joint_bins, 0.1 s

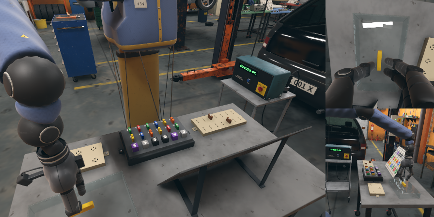R joints 98 43 -122 69 -67 14 -64, 898 -509 112, -1 0 -100, -100 -3 1, 22, tips 0 -23 177, 15 22 178, -15 21 178. Torso joints 833. Base. Camera 1257 -403 620, -75 33 -57, 40 92 0

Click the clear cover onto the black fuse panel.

127 128 128 127 128 128 128 37 128 128 128 128 128 128 128 128 128 128 128 128 128
